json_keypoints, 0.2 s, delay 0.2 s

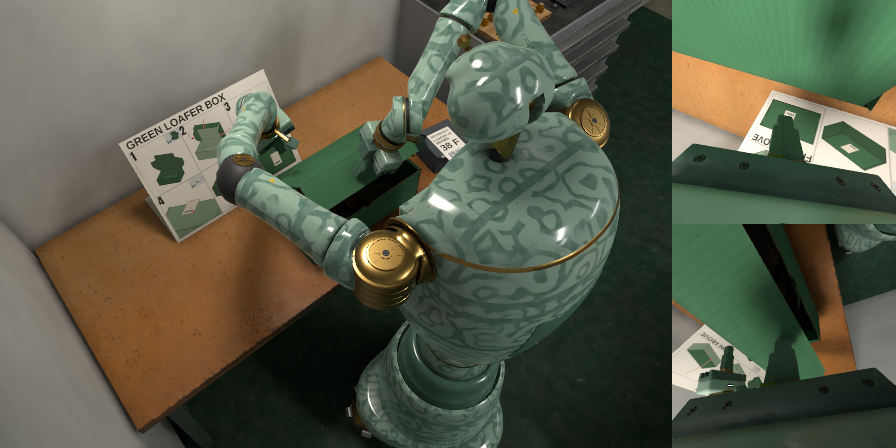R 368 24 253, 32 29 -90, -93 29 -24, 0. L 618 84 160, 14 -30 -94, 5 95 -30, 0. Base. Camera -212 551 1189, 44 -35 -83, -63 -78 -1
{"right": {"points": [329.6, -10.2, 361.2, 377.1, 21.5, 255.2, 358.5, 27.3, 250.5]}, "left": {"points": [600.6, 120.1, 273.5, 618.1, 93.3, 157.4, 617.1, 74.3, 163.3]}, "base": [0.0, 0.0, 0.000]}

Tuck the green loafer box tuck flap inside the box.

{"right": {"points": [331.7, -10.7, 360.5, 379.6, 20.8, 254.6, 361.0, 26.5, 249.7]}, "left": {"points": [607.7, 79.0, 230.4, 607.0, 49.9, 113.6, 606.7, 30.9, 120.0]}, "base": [-0.1, 0.0, 0.000]}
